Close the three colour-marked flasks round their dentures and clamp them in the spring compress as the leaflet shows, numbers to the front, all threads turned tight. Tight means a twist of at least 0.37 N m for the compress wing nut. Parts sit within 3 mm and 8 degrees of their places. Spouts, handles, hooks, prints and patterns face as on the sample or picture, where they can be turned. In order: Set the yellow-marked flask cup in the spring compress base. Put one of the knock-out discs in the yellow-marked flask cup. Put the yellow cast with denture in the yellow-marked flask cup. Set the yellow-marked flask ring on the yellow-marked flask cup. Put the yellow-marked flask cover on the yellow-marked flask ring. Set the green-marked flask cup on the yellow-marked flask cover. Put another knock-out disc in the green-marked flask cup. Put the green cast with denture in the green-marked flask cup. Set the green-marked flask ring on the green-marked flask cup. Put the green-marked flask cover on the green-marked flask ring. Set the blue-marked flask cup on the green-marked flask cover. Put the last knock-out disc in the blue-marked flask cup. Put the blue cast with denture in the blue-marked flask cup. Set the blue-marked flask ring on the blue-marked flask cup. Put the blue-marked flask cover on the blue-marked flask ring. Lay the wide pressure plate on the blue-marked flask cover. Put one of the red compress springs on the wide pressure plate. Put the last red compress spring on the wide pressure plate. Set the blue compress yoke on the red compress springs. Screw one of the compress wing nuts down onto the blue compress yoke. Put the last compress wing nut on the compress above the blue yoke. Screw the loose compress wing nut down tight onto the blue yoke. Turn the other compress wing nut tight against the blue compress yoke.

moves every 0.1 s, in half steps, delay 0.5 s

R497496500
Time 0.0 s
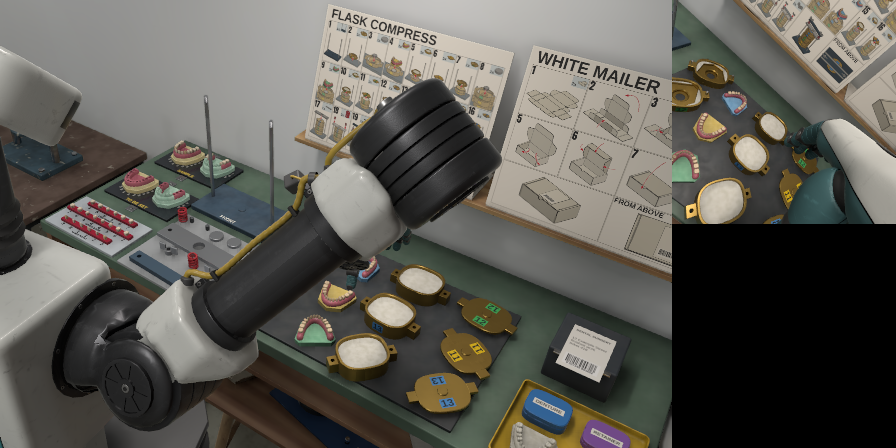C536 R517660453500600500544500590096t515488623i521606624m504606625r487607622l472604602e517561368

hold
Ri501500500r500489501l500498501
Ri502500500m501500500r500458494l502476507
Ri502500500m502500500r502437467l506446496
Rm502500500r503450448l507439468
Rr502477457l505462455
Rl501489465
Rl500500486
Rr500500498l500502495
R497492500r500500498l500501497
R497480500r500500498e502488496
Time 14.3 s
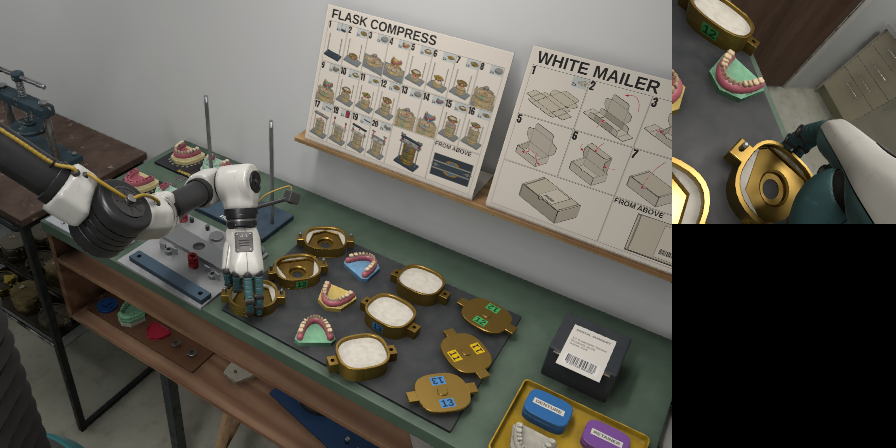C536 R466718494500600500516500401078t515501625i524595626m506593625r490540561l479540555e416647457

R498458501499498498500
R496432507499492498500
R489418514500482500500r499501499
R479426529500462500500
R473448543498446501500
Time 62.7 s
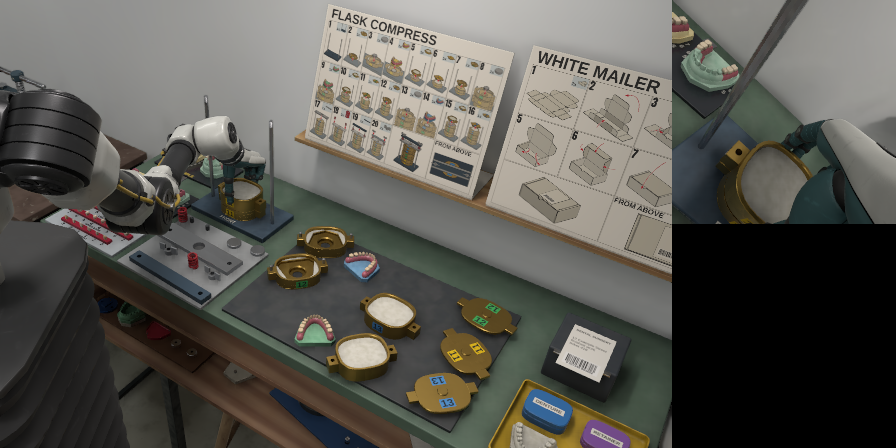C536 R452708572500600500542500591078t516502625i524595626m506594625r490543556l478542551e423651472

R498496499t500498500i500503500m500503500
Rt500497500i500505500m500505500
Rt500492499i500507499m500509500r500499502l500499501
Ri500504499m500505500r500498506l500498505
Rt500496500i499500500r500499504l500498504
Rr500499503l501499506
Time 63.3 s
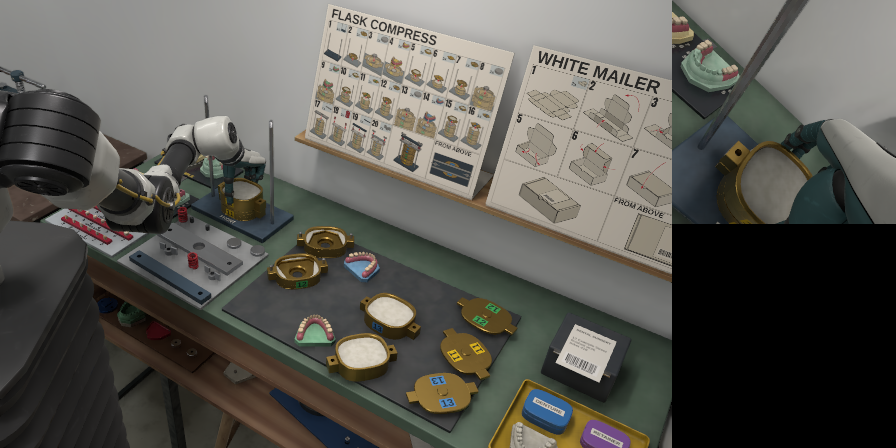C536 R452708572500600500542500591081t515499624i524596626m506594625r490543556l478542551e423650472

Rt500501501r500498504
Ri500499500l501500504
R499496496t500501500r500499503l500500502
R498496494r500500502
hold
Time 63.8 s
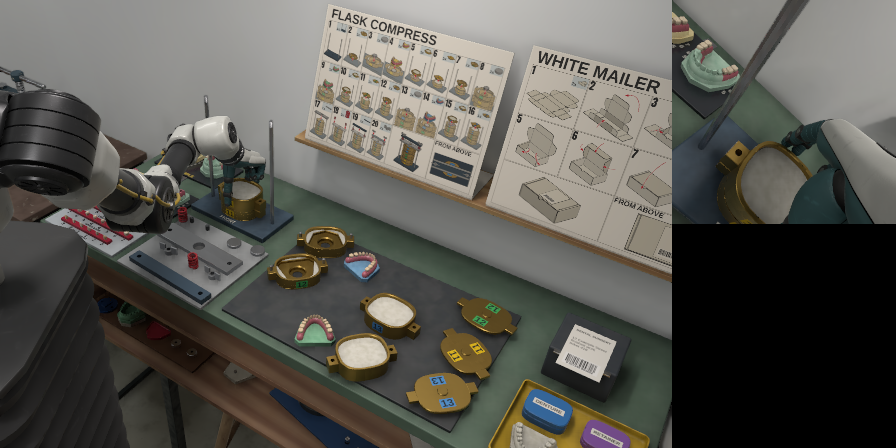C536 R452708572500600500542500591096t515491624i524603625m506602625r490541560l478540554e423651472

Rr500501501
hold
hold
R496474495
R494454487500502500500
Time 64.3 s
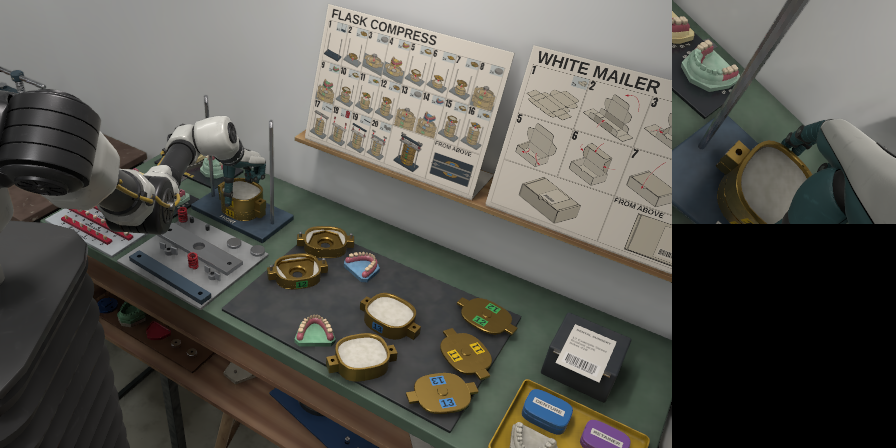C536 R452708572500600500542500591094t515492624i523601625m506602625r490539565l478539559e423651472

R484448461500506500500
R478458432500510500500
R489474399500516500500
R509482381500520500500
R535490373498522501500
R556494377498524501500
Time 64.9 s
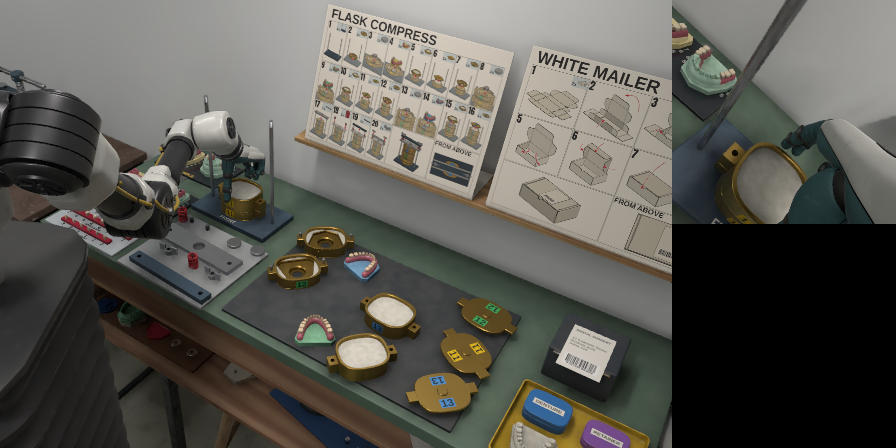C536 R451703570500600500543500590094t515492624i523601625m506602625r490540566l478539559e423652470

R575498388498524501500
R589504399500524500500
R603506409500522500500
R607506418500522500500
R611504424498522501500
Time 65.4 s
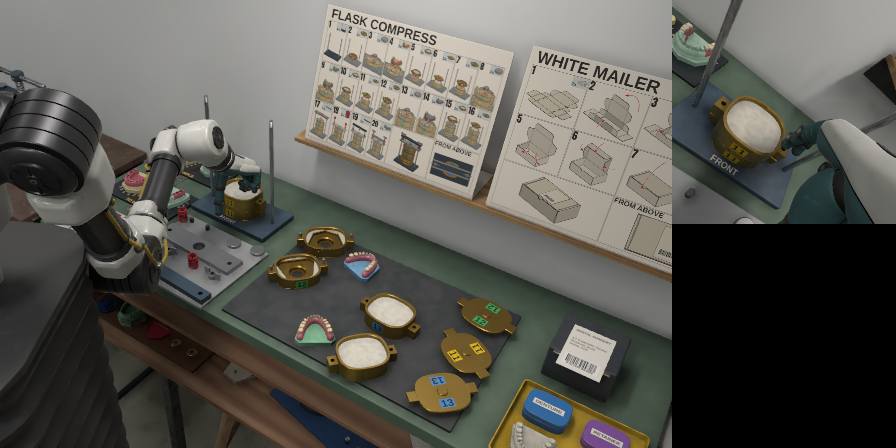C536 R453698546500600500555500584094t515492624i523601625m506602625r490540566l478539559e422665451

R613506425498522501500
R613506425499522498500
R612506427499522498500
R612506427499520498500
R612506427500520500500
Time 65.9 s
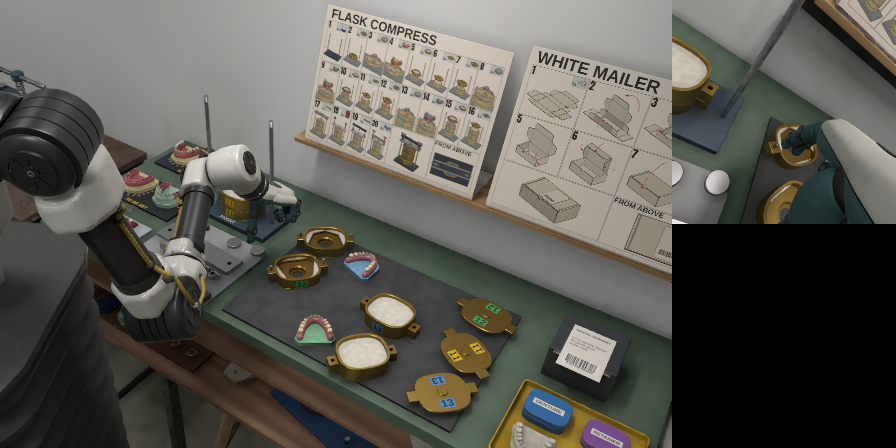C536 R476700524500600501570500572094t515492624i523601625m506602625r490540566l478539559e440669431

R613506425500520500500
R613506425500520500500
R614506427499520498500
R612506427499520498500
R613506425500520500500
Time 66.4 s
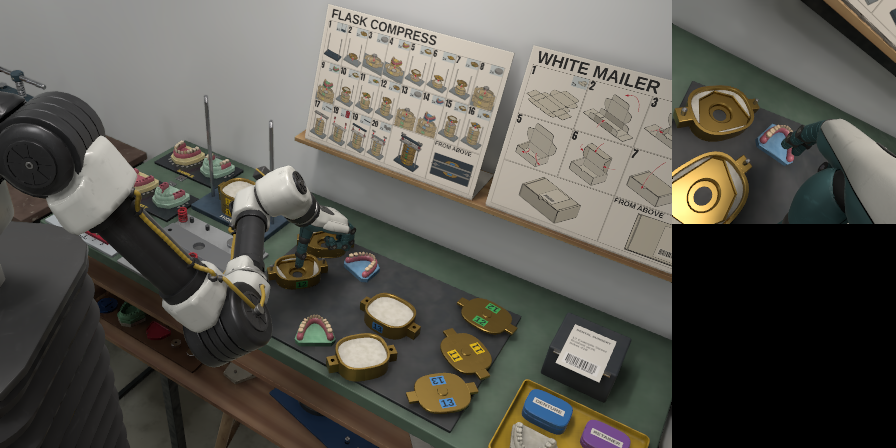C536 R503702507500600500581500559094t515492624i523601625m506602625r490540566l478539559e466658414

R613504425500520500500
R613504425500520500500
R611502425499518498500
R610500420499518498500
R606494421499516498500
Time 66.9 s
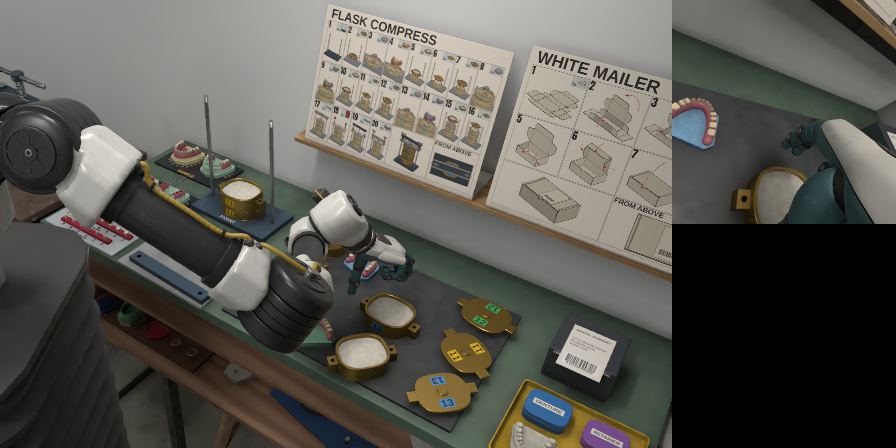C536 R530704490500600500589500545094t515492624i523601625m506602625r490540566l478539559e487636402

R589490428499514498500
R567488443500510500500
R534490467499506498500
R511492486
R497494497
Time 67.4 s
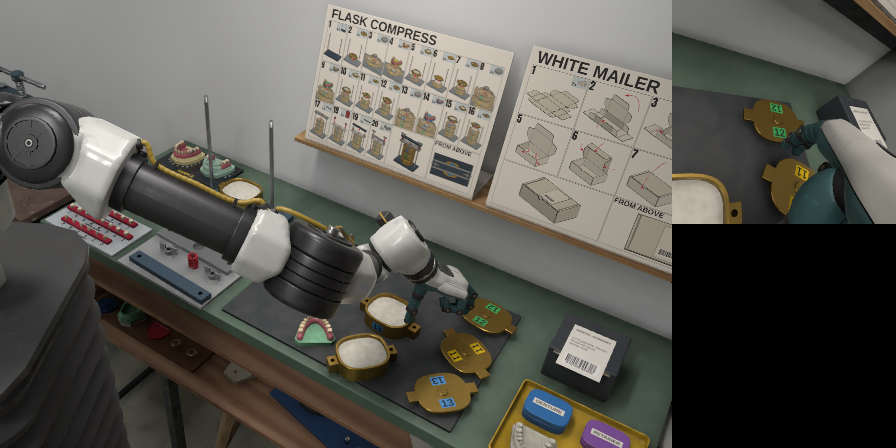C536 R556706472500600500595500531094t515492624i523601625m506602625r490540566l478539559e495621401

hold
hold
hold
hold
R494494500
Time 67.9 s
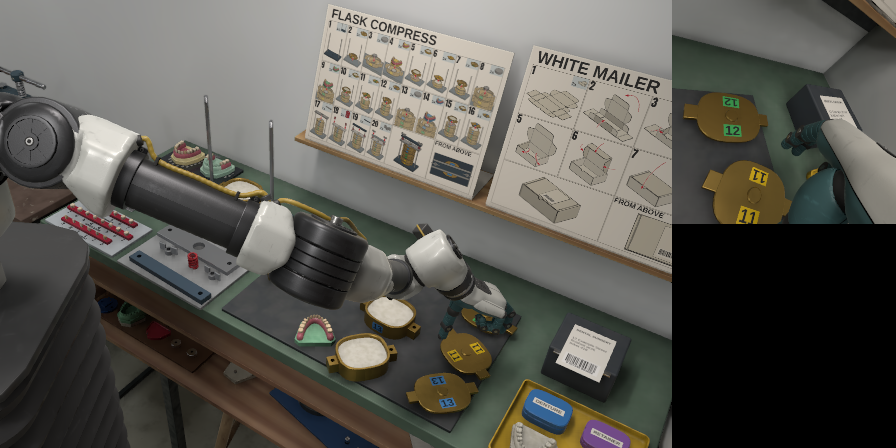C536 R568705462500600500597500525094t515492624i523601625m506602625r490540566l478539559e496618402

hold
R494494500
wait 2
R498514501
R498534501
R494556502
R494560502500500500500
R494552502
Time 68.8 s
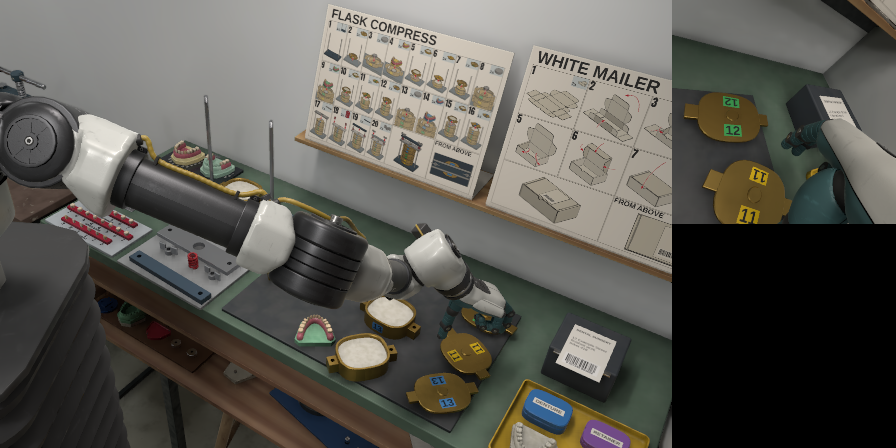C536 R568705462500600500597499525094t515492624i523601625m506602625r490540566l478539559e496617402

R494536502
R496516501
R496506501t500506500i500495500m500495500
R498500499
Rt500506500i500495500m500495500
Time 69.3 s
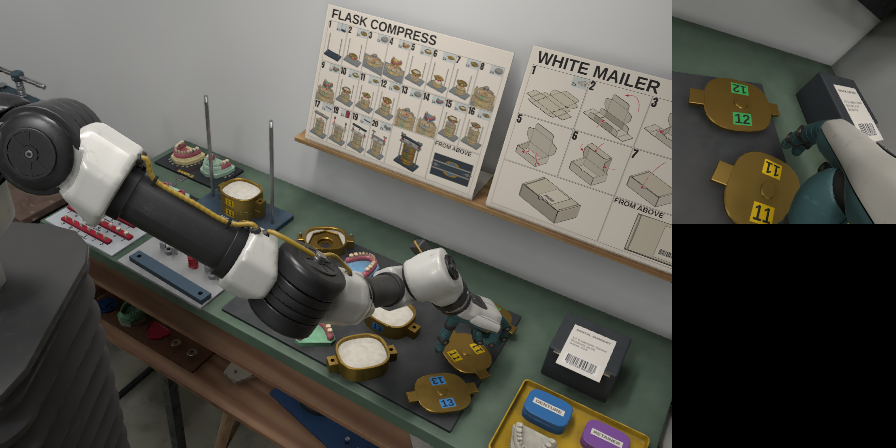C536 R568716462500600500597500525094t515492624i523601625m506602625r490540566l478539559e490632404

R498496499t500506500i500495500m500495500
Rt499503500i500495500m500501500
Rt500507501i500498500m500498500
Rt500518501i500493501m500492500r500500498l501500498
Rt501530499i499487501m500486499r500500497
